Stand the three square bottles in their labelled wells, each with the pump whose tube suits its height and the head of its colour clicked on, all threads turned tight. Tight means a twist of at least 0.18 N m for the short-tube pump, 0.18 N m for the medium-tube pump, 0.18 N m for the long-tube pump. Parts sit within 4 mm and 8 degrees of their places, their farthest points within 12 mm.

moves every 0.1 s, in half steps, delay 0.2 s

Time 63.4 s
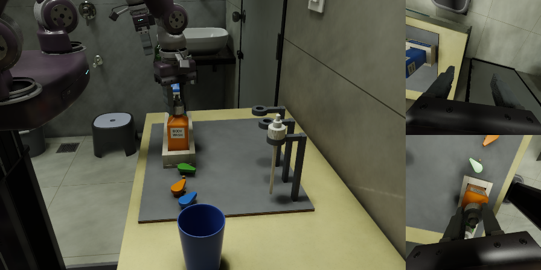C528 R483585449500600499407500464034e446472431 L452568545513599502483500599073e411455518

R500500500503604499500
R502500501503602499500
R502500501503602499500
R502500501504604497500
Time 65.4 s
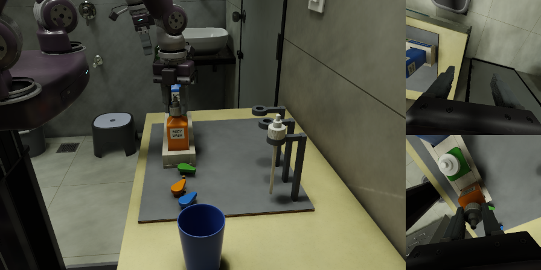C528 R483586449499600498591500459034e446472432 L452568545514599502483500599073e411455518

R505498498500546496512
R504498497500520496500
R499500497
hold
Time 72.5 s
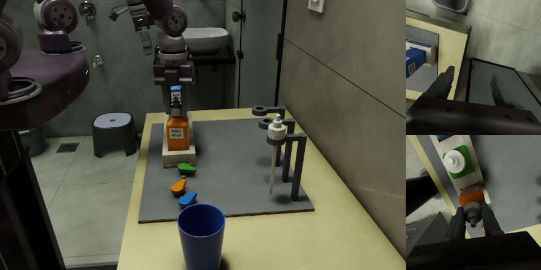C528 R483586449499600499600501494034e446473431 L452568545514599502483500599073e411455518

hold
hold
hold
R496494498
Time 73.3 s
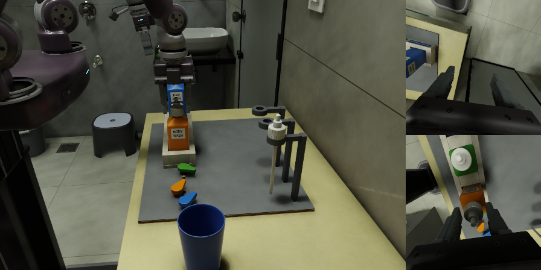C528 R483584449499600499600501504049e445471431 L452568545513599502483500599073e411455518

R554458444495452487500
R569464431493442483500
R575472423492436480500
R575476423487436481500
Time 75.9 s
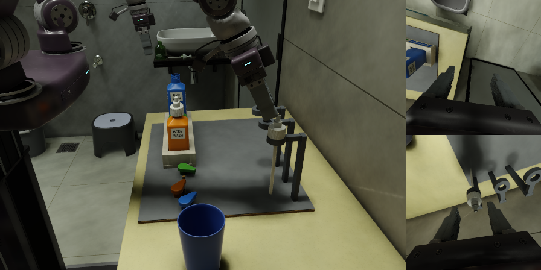C528 R534565401543590497507500600056e454474407 L452568545514599503483500599073e411455518

R521546499
R512532499500500500500
R505516498
R501506498
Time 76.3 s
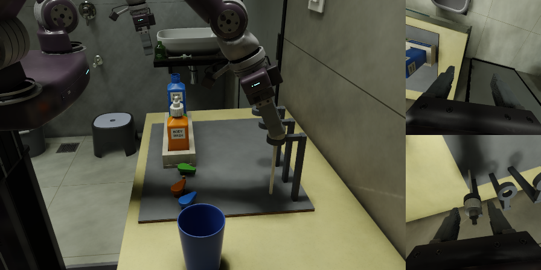C528 R539576401541591498507499600056e461481406 L452568545513599503483500599073e411455518

R498500499
hold
hold
R500498500500500500468
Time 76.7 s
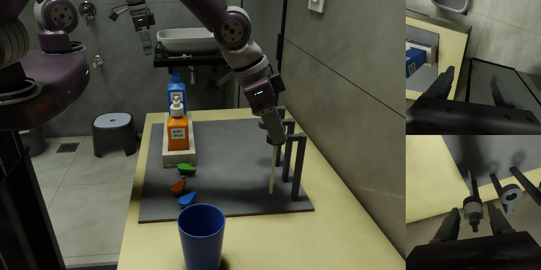C528 R540578401542591498507499600056e462482406 L452568545514599503483500599073e411455518

hold
hold
hold
R498484499
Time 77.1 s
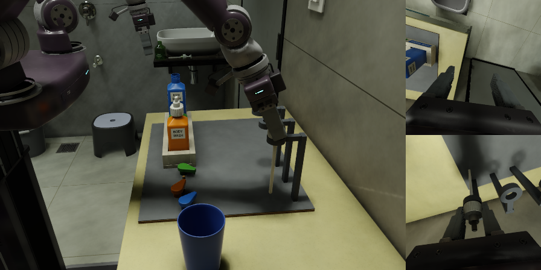C528 R540578401541591498507499600034e462482406 L452568545514599503483500599073e411455518

R497454501
R497424501
R496404500
R496392498
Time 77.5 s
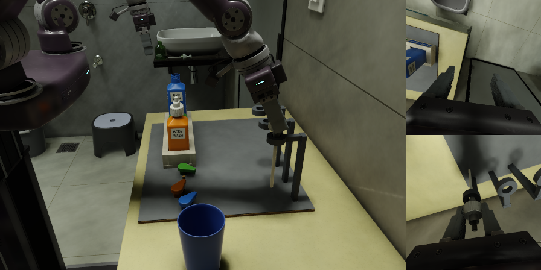C528 R540569401542591498507500600034e458477407 L452568545513599503483500599073e411455518

R496392498
R497402501
R495418506
R484436524500496500500
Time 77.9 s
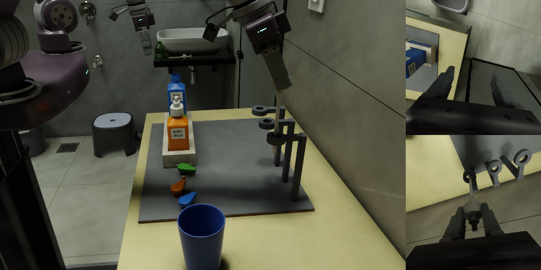C528 R540548401542591498507500600034e452470407 L452568545514599503483500599073e411455518

R468452549500486500500
R452466572502480501500
R443478586502476501500
R442486594500474500500
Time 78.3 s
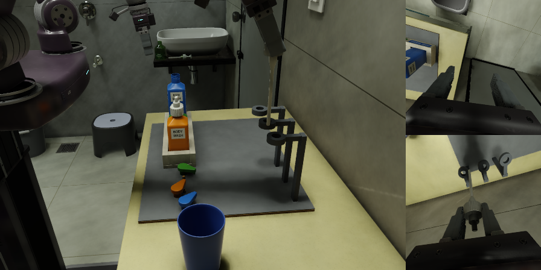C528 R534535411542591501498500600034e443463411 L452568545513599503483500599073e411455518

R441490596501474503500
R442492594501474503500
R439492595502474501500
R439492595502474501500
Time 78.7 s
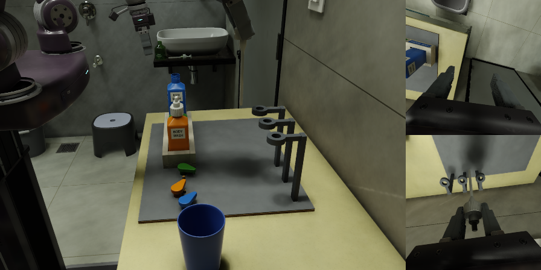C528 R521533432541591509479500598034e433458416 L452568545513599503483500599073e411455518

R437494594502474501500
R437494594502474501500
R439492595502472501500
R439492595502472501500
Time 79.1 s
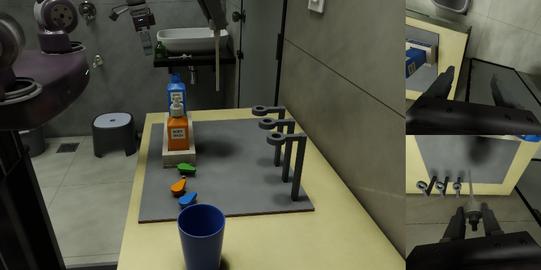C528 R508531452539591516461500592034e425455420 L452568545513599503483500599073e411455518

R437494594501474503500
R437492594501474503500
R439490595502474501500
R440494593502474501500
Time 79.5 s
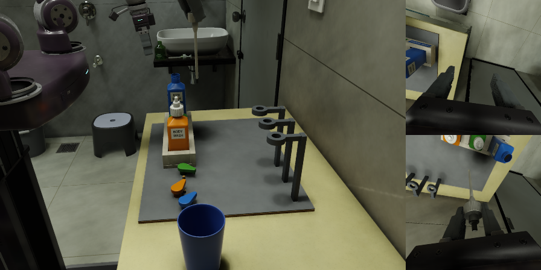C528 R495530473534591523444500583034e420454423 L452568545513599503483500599073e411455518

R441498591502474501500
R450506576502478501500
R464516552502484501500
R478516527
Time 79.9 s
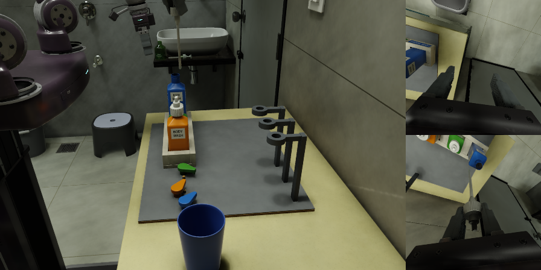C528 R484529491530591528431500572034e419455427 L452568545513599503483500599073e411455518

R491508509502496501500
hold
hold
hold
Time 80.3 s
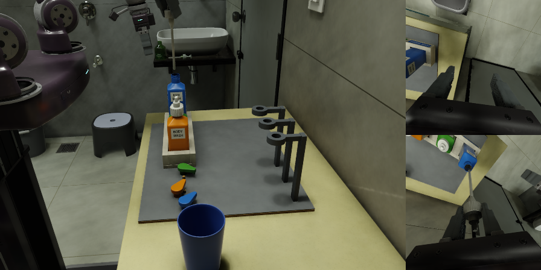C528 R480532496528591531427499568034e419456430 L452568545514599502483500599073e411455518

hold
hold
R497498496
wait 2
R500526496
R502554496
R504572497499500502500
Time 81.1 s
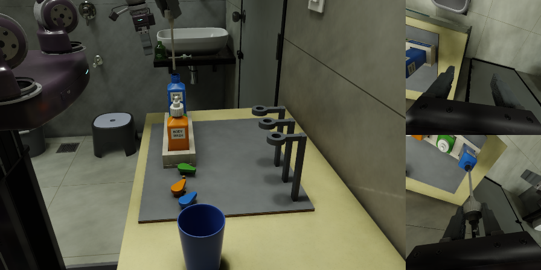C528 R480532496528591531427499568034e420456431 L452568545514599502483500599073e411455518

R504584497496500503500
R501590498496500505500
R499586497496500505500
R499576497494502504500
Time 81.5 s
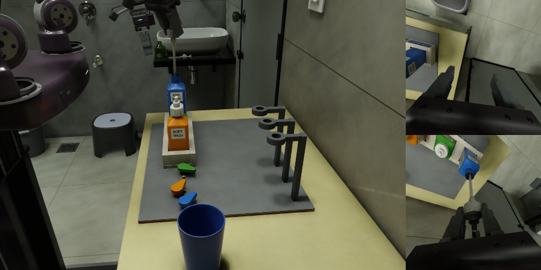C528 R481550496526592529427499568034e426461437 L452568545514599502483500599073e411455518

R499562497493502505500
R498556499492500507500
R500550500492500507500
R500534500495500506500
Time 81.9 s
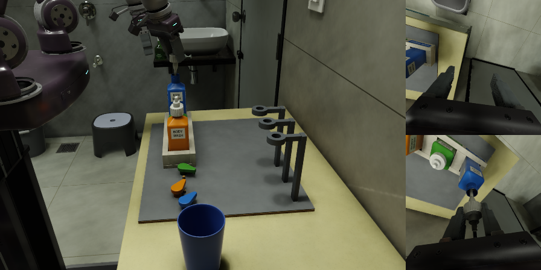C528 R481566496522595523427500569034e432468444 L452568545514599502483500599073e411455518

R499518497
R496506494
R493500492
R491500491
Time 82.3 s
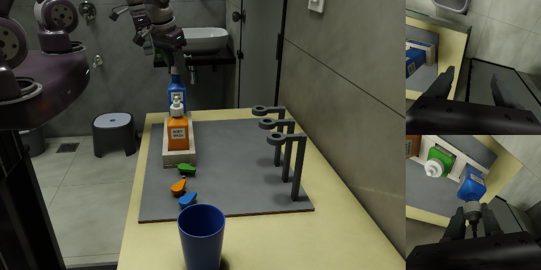C528 R481573496518596520427499569034e435471447 L452568545513599502483500599073e411455518

R491502491501500498500
R495504493504500497500
R499508497505500494500
R501512498510500489500
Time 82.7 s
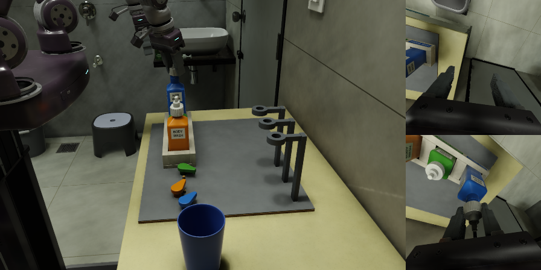C528 R480573495519596521427499569034e434470445 L452568545514599502483500599073e411455518

R501516498511500487500
R500522496506500492500
R500526496
hold
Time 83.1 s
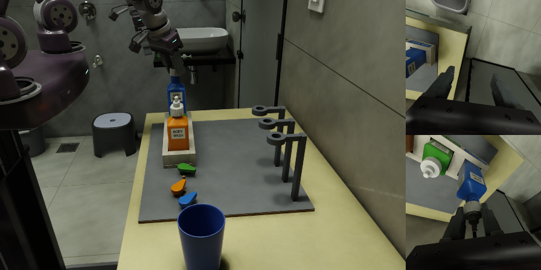C528 R481573496527592529427500569034e433469444 L451568545514599502483500599073e411455518

R500528496499500502500
hold
hold
R498514495
